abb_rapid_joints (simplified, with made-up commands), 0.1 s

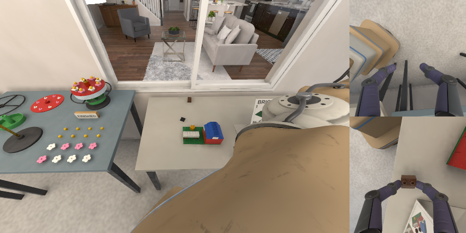R joints 64 113 -127 132 -30 -27 118, 39 -474 50, 1 0 -100, 88 -48 1, 25, tips 0 -20 145, 0 22 146. L joints 99 59 -114 130 -74 -8 22, 277 341 133, 0 0 -100, 73 68 0, 51, tips 0 34 146, 0 -33 146. Torso joints 493. Base. Head -42 48. Camera 78 -54 640, 49 -45 -75, -67 -74 0
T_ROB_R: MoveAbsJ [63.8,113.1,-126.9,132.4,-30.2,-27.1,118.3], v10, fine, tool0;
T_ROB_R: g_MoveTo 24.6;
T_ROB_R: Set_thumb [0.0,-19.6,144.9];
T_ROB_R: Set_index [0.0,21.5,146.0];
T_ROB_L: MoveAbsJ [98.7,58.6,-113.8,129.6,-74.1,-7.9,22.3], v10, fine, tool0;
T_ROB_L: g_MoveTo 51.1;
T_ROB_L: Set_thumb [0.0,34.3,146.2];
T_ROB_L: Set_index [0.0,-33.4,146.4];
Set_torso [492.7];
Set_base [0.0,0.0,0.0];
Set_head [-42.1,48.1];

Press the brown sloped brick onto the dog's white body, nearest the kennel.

T_ROB_R: MoveAbsJ [59.9,119.7,-115.5,138.0,-38.5,-23.8,108.2], v500, fine, tool0;
T_ROB_R: g_MoveTo 10.0;
T_ROB_R: Set_thumb [0.0,8.8,131.2];
T_ROB_R: Set_index [0.0,-20.6,121.8];
T_ROB_L: g_MoveTo 51.7;
T_ROB_L: Set_thumb [0.0,33.7,145.4];
T_ROB_L: Set_index [0.0,-33.0,146.2];
